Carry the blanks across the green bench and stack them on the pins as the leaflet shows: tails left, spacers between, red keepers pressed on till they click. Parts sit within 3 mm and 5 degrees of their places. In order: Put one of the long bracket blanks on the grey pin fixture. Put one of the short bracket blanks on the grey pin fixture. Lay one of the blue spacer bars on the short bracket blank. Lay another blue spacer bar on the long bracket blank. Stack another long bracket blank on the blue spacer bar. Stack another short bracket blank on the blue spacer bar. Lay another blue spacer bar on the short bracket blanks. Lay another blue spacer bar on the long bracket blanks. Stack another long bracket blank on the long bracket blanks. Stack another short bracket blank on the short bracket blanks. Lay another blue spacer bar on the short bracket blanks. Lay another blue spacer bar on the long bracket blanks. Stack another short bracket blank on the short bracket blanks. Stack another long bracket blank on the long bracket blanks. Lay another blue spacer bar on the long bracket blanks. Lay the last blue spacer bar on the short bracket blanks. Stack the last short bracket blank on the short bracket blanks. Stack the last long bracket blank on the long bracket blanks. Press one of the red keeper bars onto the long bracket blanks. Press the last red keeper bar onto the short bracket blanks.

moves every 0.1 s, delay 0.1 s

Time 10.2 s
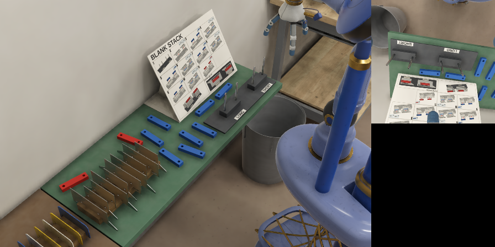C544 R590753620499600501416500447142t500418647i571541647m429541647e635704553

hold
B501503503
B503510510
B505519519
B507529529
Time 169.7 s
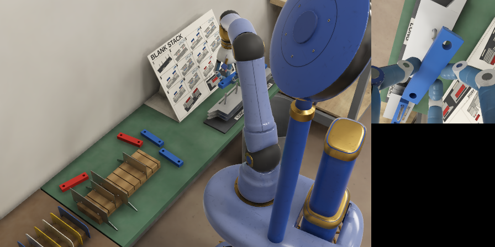C544 R540800623502600498426503567021t500476647i512511644m489511644e545713547

R501510500501495500500
hold
hold
hold
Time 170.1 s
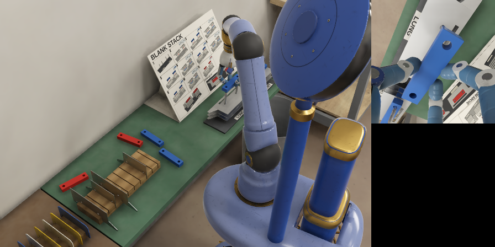C544 R542805624502600499420503560021t500476647i512511644m489511644e545714549

R500506499
R501512498
R500514499499500500500
R500515499
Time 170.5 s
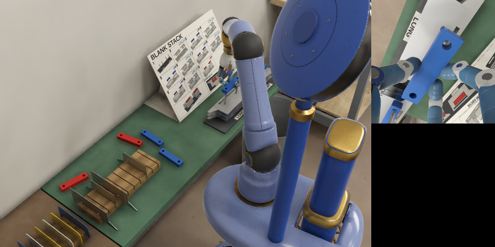C544 R542808623503600498420503560021t500476647i512511644m489511644e545715551

R500523500
R500529499
R500526499
R500519498
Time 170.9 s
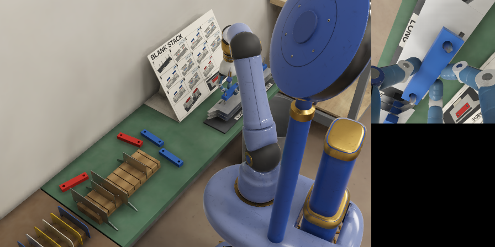C544 R542817624503600498420503560021t500476647i511511644m489511644e544717554

R500510499
R500504499
hold
hold
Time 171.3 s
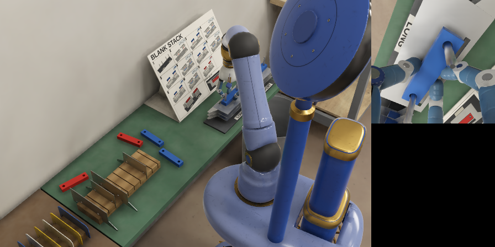C544 R542823624503600498420503560021t500476647i511511644m489511644e543719556

R500499499i495493496m505493496
R500498499t500507497i500496499m500496499
Rt500499499i509502502m491502502
R500498499t500493500i515505503m485505503
Rt500492500i516505503m484505503
Rt500493500i513504502m486504502
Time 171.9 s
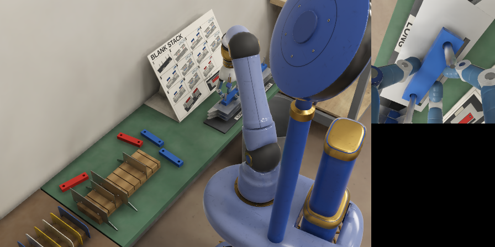C544 R542822624503600498420503560030t500474647i517513645m483513645e543718556

Rt500497500i505501500m494501500
Rm499500500
R500498500t500501500
R500488500
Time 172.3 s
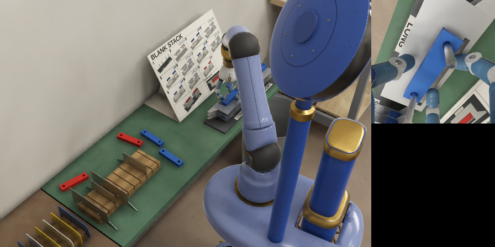C544 R542822623503600498420503560049t500467647i528516647m471516647e543718555

R500476500t500503500i498499500m503499500
R499462500500497500500t500508500i493496500m507496500
R495455498500493500500t500512500i490494500m511494500
R480464488500488501500t500512500i490494500m511494500
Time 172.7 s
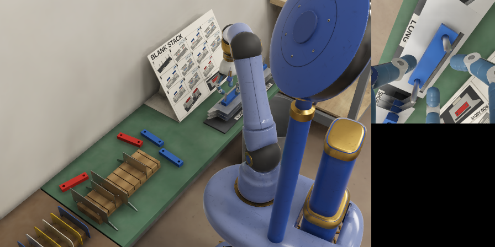C544 R542812623503600498419503559043t500471647i526515647m474515647e545716551

R464479478500484501500t500502499i498499499m503498499
R456490472500482500500t500506498i493496497m508496497
R454496469499482500500t500503500i496498500m503498500
R454498468499483501500t500503500i497499500m503498499
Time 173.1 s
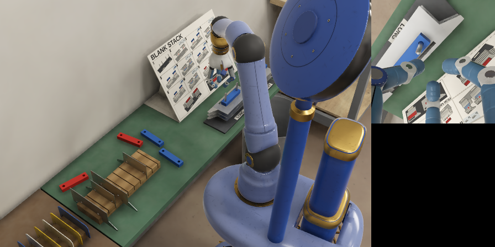C544 R526801613502600499407502537021t500482646i517509645m485509646e544710540

R454499467499483501500t500505498i494497498m507496497
R455498466500482501500t500499500i501501500m499500500
R456498466500482501500t500503499i497498499m503498499
R457499464499482501500t500498502i502501502m497502502
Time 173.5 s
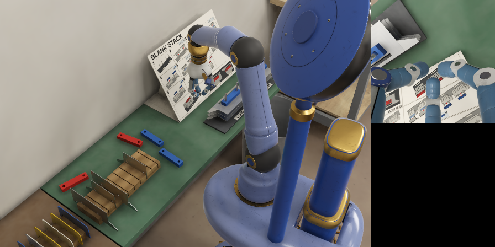C544 R509801601502600500401502514012t500486645i513507645m489506644e543709534

R458499464499482501500t500501500i499499500m501500500
R459499463499482501500t500505498i494496497m506496497
R460499461499483501500t500499500i501500501m498501501
R460500460500483501500t500497501
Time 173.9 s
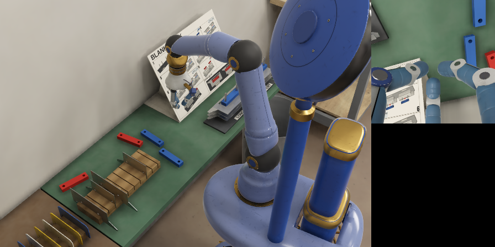C544 R491800585501600500401501487011t500486645i512507645m489506645e541708530

R461500459500482501500t500496502
R463500459499482501500
R464500458499482501500
R465500457499482502500
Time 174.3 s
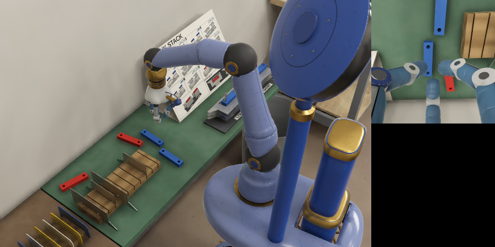C544 R472800565501600500409501458016t500484647i514508647m486508646e536709526

R466501456500483502500
R468507457500483501500
R471515459499482501500
R479528470499483501500
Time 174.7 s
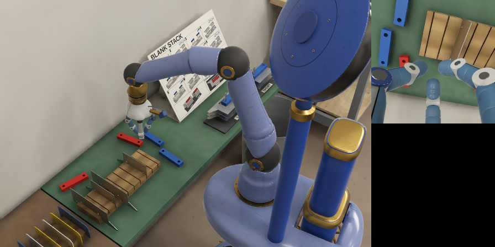C544 R459802548500600501421500438016t500484647i514508647m486508646e531710525

R488538482500485501500
R495534493500489501500
R500523498499492501500
R501511500
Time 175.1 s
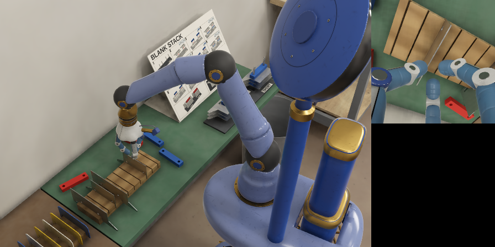C544 R452816539499600500438500421016t500484647i514508647m486508646e522714527

hold
hold
hold
hold
R501507501
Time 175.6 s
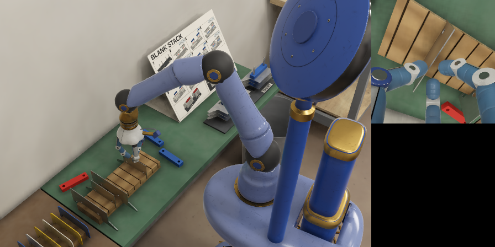C544 R452818539499600500440499420016t500484647i514508647m486508646e522714527

R501514502t500503500i497499500m502499500
R500516501t500505500i496498500m504498500
R500514500t500505500i495498500
R500508500t500505500i495497500m504498500
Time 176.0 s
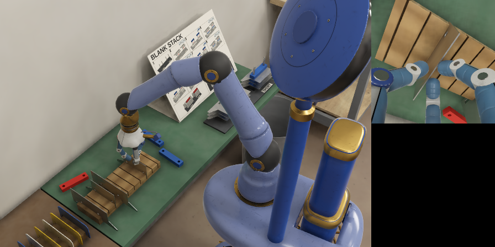C544 R453823539499600499440499420013t500486647i513507647m487507646e520716528

Rt500505500i495497500m504498500
R501500500t500505500i495497500m504498500
Rt500500499i500500499m504497500
Rt500499499m504497500
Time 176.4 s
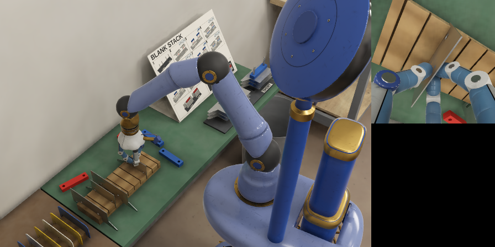C544 R453825539499600500440499420003t500491647i508505648m491506647e519716528

Rt500503499i497497499m501498499
Rt500515493i483490490m514491490
Rt500525486i472483478m525485478
Rt500530479i466480468m533480468
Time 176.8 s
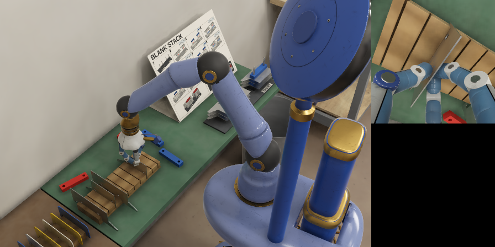C544 R453825539499600500440499420000t500491647i506505647m494505647e519716528

Rm532481469
R500498500
R500492500
R500485500
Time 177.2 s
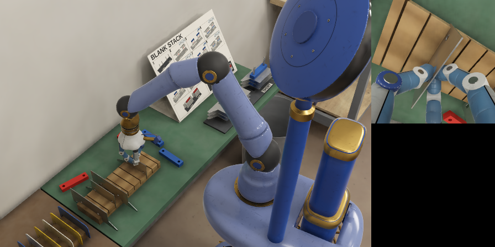C544 R453825539499600500440499420000t500493646i504504646m495504646e519716528

R500480500
R499476500
R499470500
R500467500
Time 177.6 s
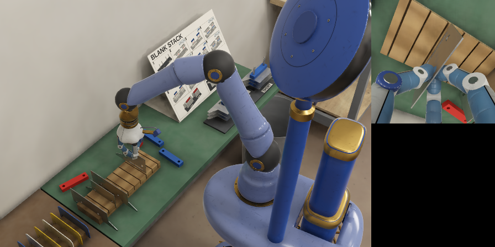C544 R452815539498600500440499420000t500493646i504504646m495504646e522714527

R500469500
R500476500
R500486500
hold
